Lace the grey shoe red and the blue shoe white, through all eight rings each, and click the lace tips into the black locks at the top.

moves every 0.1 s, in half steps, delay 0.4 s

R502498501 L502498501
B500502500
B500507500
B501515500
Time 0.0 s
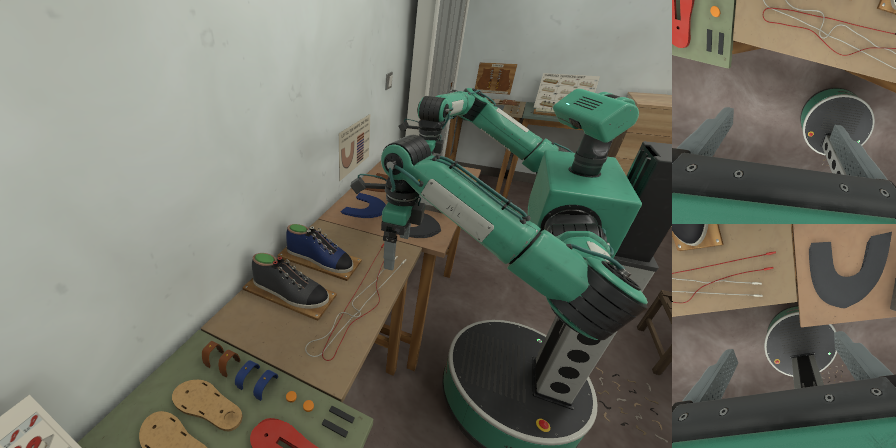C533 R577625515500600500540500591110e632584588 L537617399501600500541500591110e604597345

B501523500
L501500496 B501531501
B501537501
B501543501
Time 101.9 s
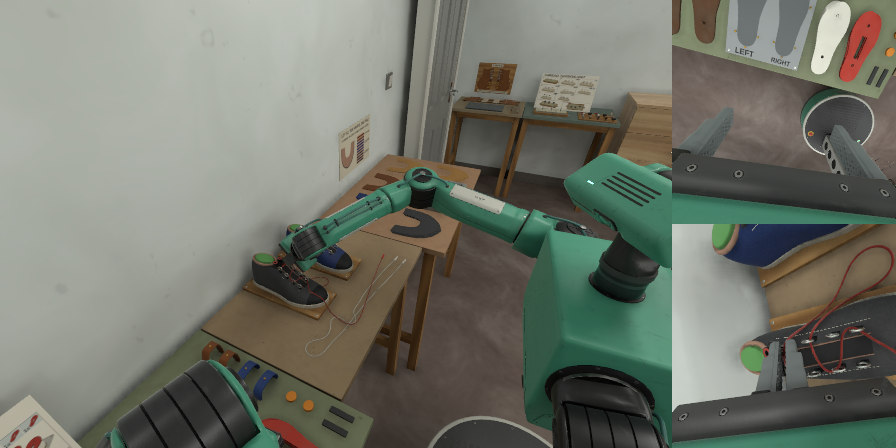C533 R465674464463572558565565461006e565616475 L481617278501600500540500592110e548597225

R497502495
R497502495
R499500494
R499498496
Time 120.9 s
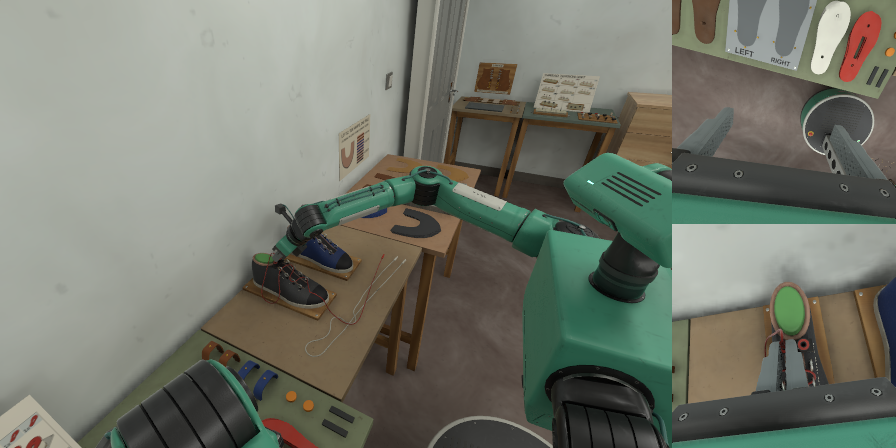C533 R455670461445579527544500590006e571618483 L481617278501600500540500592110e548597225

hold
hold
R502508501
R502512501
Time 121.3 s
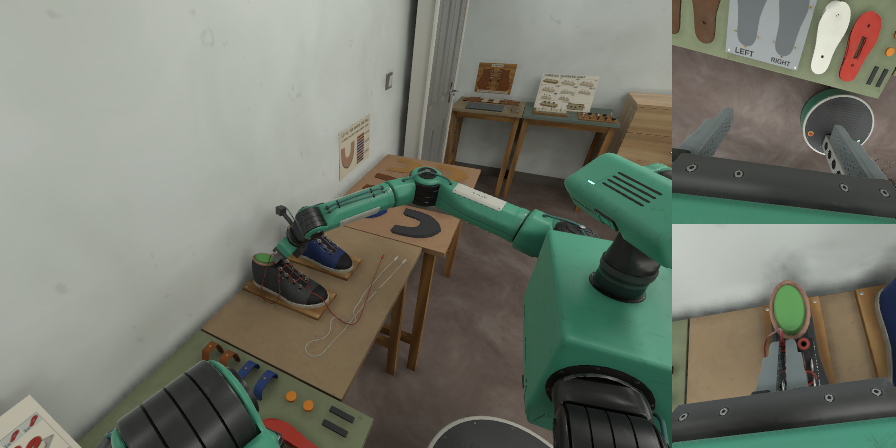C533 R455670461444578527544501590006e571619483 L481617278501600500540500592110e548597225

R502516501
R502520501
R502522501
R503526503
R503530503
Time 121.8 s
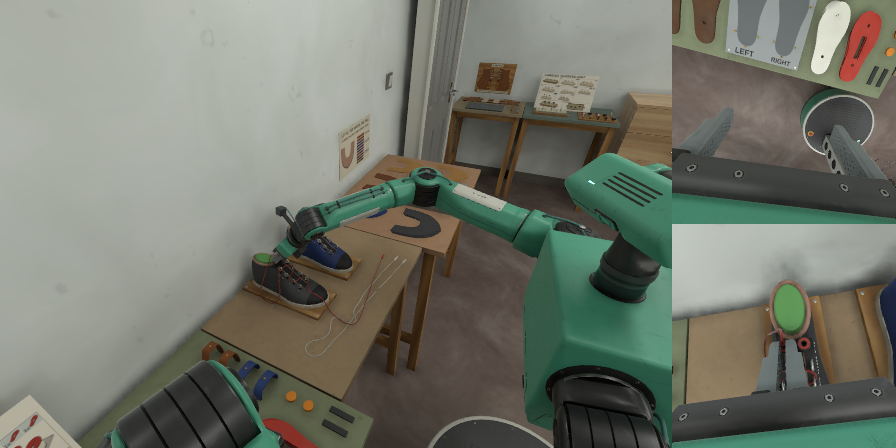C533 R455671461444578527544501590006e571619483 L481617278501600500540500592110e548597225

R503530503
hold
hold
R503518503
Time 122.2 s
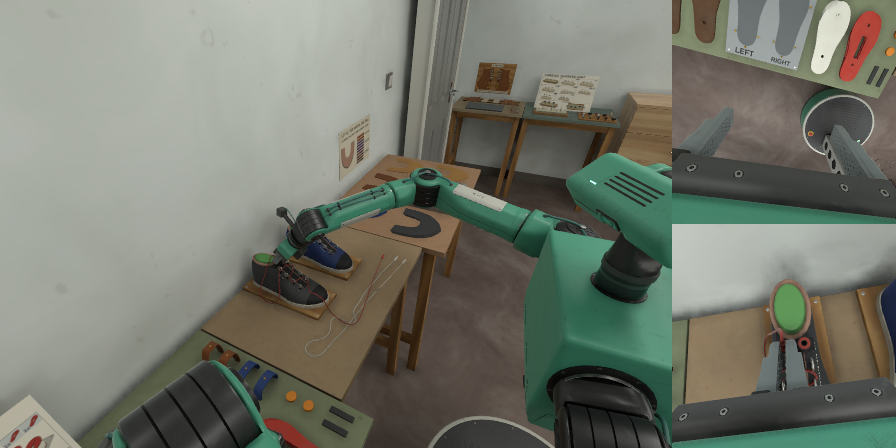C533 R455672461443577527544501590006e571620483 L481617278501600500540500592110e548597225

R503510503
R503504503e496492493
R505498503e497492495
R505496503
hold
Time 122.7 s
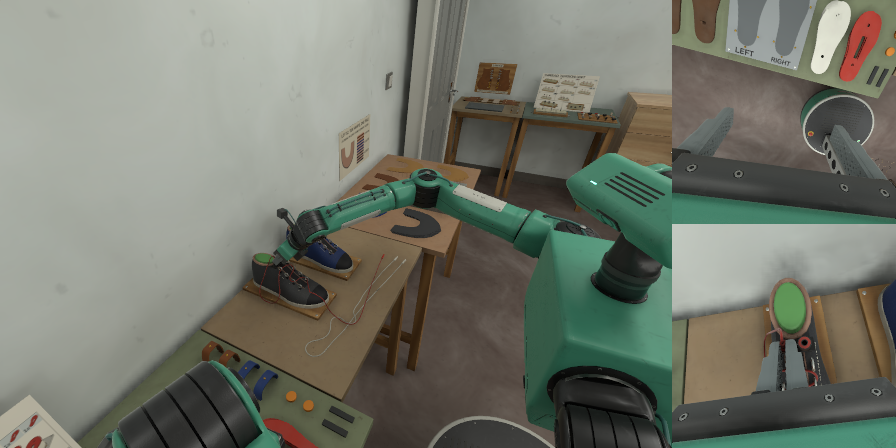C533 R455672461443578527544501590006e571620483 L481617278501600500540500592110e548597225

hold
R505496503500500500510
R505496503500500500508
hold
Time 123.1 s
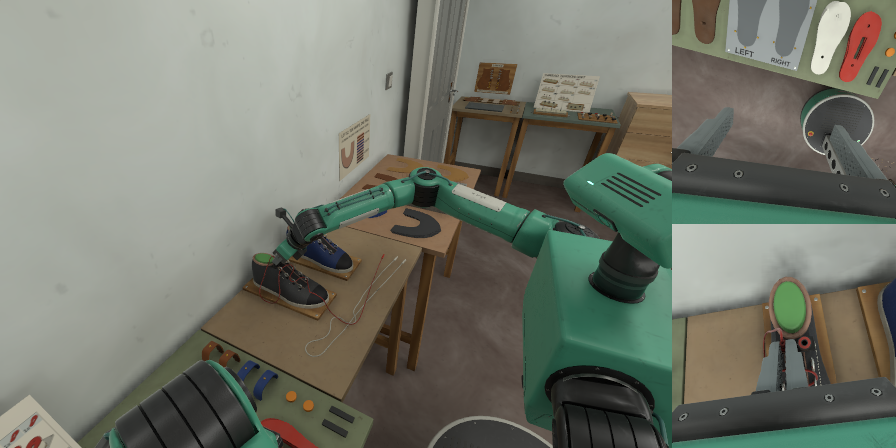C533 R455672461445579527544501590006e571619483 L481617278501600500540500592110e548597225

R502498500
R507490496
R518476491
R539464499498492490500
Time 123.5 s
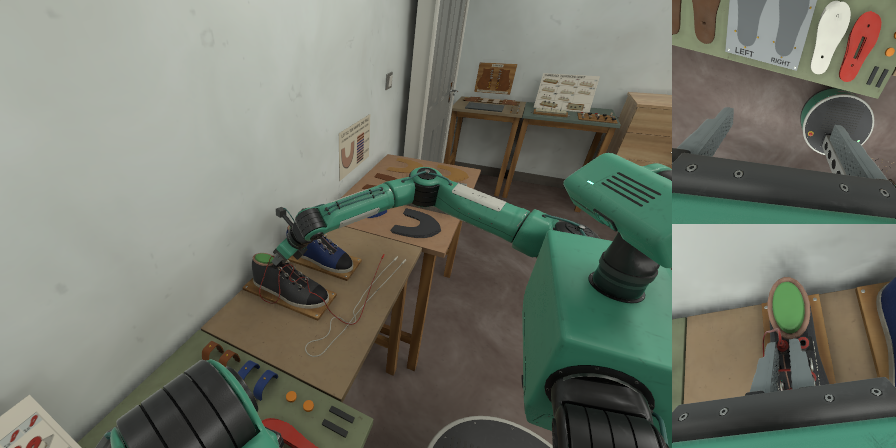C533 R456672461445579527544501590014e571619483 L481617278501600500540500592110e548597225

R561464512495478472500
R575472527491464457500
R581484535491456447500
R587494544490450445500
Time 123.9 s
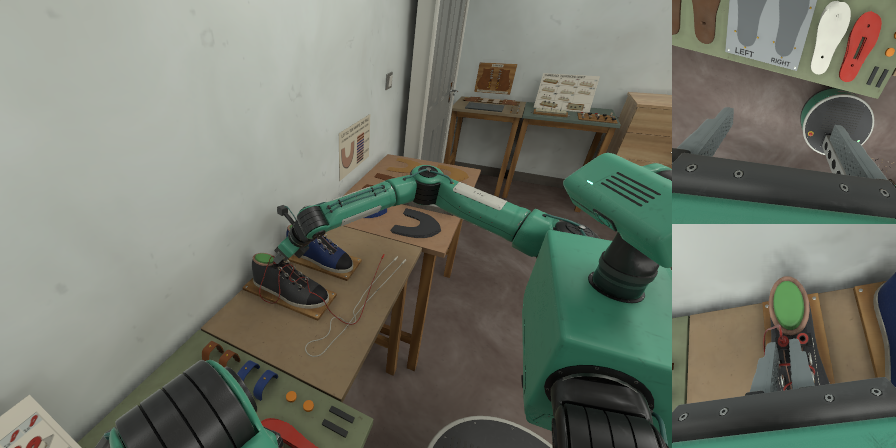C533 R459668460446581525542500591014e573617485 L481617278501600500540500592110e548597225

R595504548491446447500e514500515
R602514553495442456500e527504526
R609522555498440468500e548510542
R611534557501442479500
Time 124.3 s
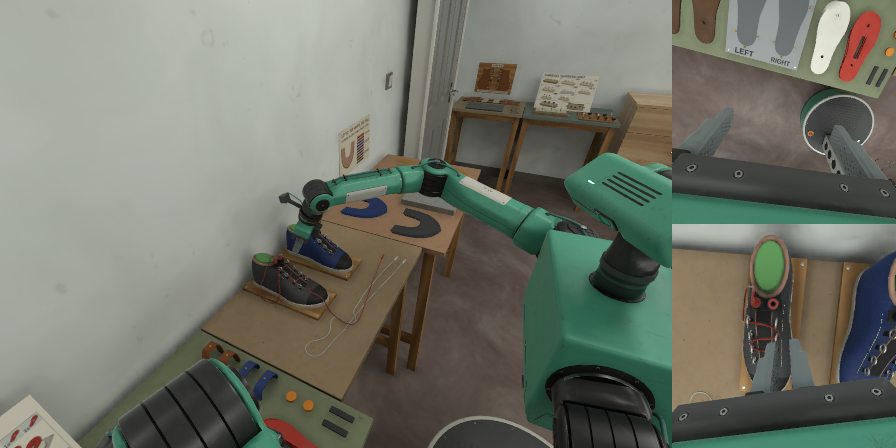C533 R476664467474596507512495599014e579615491 L481617278501600500540500592110e548597225

R609542557501444489500
R604548554501446496500
R598548552500448498500
R590548547500452500500e580520540
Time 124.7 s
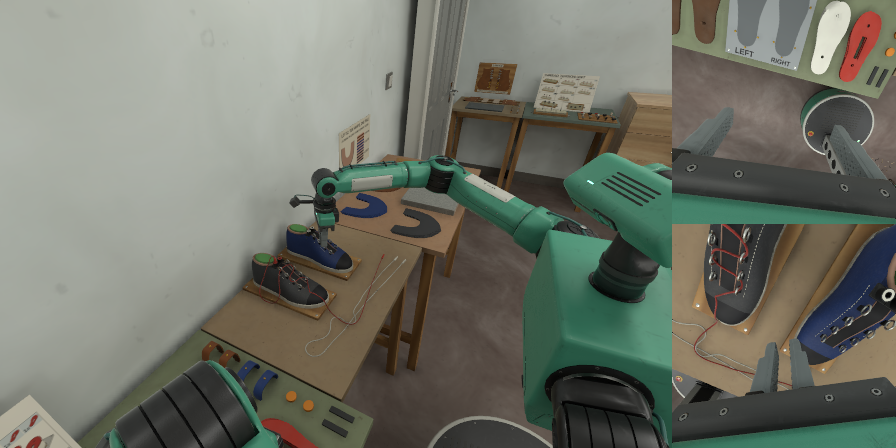C533 R498669479497600500468499595014e590616500 L481617278501600500540500592110e548597225

R583550543500456500500
R578550538500460500500
R573550537502464500500
R569550536502466500500
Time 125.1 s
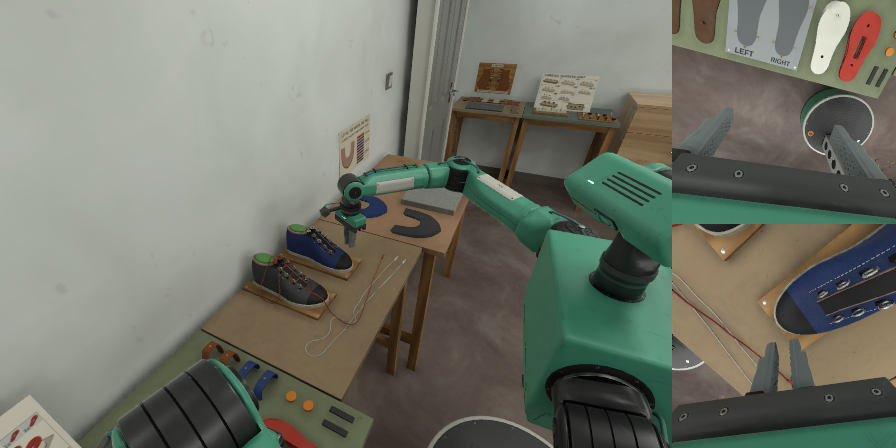C533 R519679490499600500434500575014e610622512 L481617278501600500540500592110e548597225

R566546533500468500500
R557540529500472500500
R543530522500478500500
R526518512500488500500
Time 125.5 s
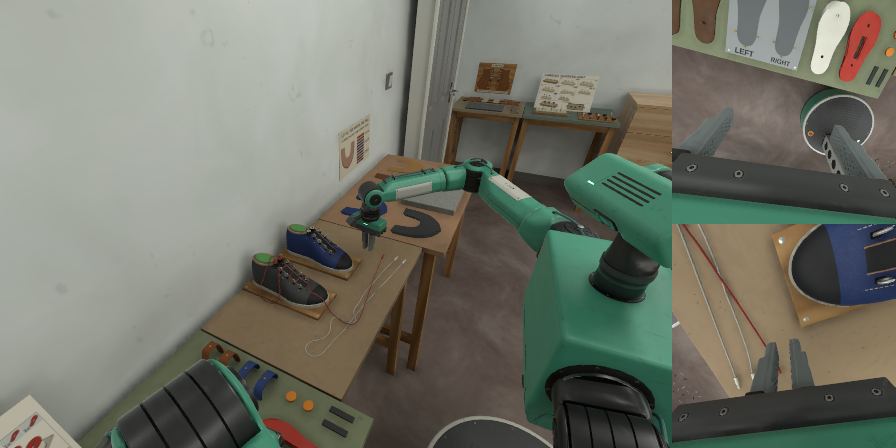C533 R535690498499600500416500554014e626627517 L481617278501600500540500592110e548597225

R512506505500496500500
hold
hold
hold
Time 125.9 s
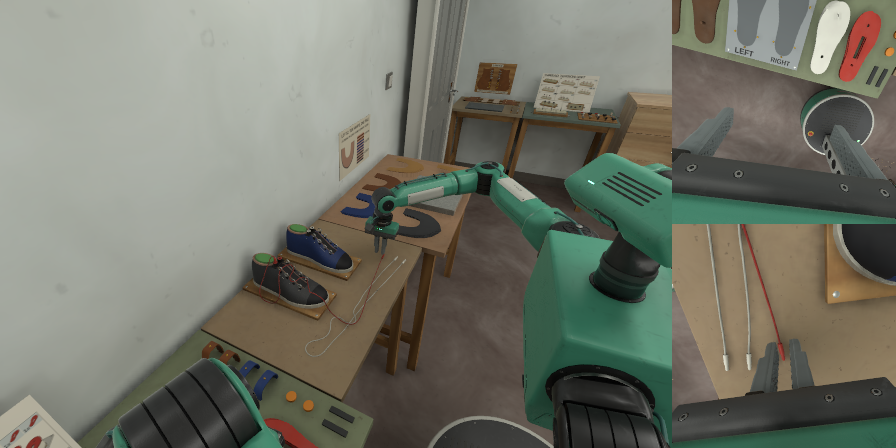C533 R544697503499600500408500539014e635630519 L481617278501600500540500592110e548597225

hold
hold
R500500498
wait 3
R506510499500498500500
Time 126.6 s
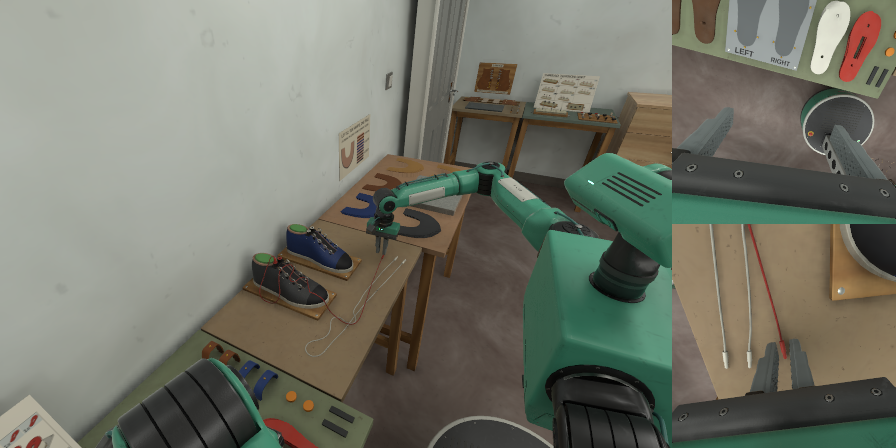C533 R544698503499600500408500539014e635630519 L481617278501600500540500592110e548597225

R510524498e498500499
R508528498500498500500
R506524499
R504522499
R502518500
